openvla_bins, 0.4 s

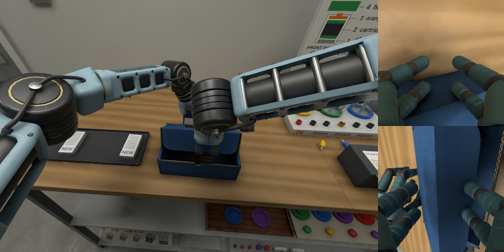R 51 22 487, 6 23 97, -9 97 -23, 52, tips 19 -34 131, 19 34 131, -19 34 131, -19 -34 131. L 47 -13 646, 39 59 70, 92 -16 -37, 26, tips 19 21 131, 19 -21 131, -19 -21 131, -19 21 131. Base. Camera 1349, 0 -72 -70

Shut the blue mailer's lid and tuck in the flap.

127 147 138 124 127 129 119 128 128 128 128 128 128 128 128 129 128 128 128 128 128 128 128 128 128 58 128 128 128 128 128 128 128 128 128 128 128 128 128 128 128
